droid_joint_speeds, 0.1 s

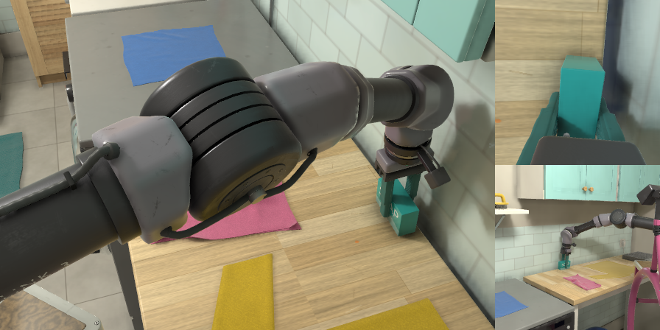R joints -58 77 22 40 -47 69 -75, 584 647 878, 10 9 -99, 74 65 13, 32. Camera 600 5 1514, -32 66 -68, 89 45 2

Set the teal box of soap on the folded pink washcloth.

[0.00, 0.00, 0.00, 0.00, 0.00, 0.00, 0.00, 0.65]
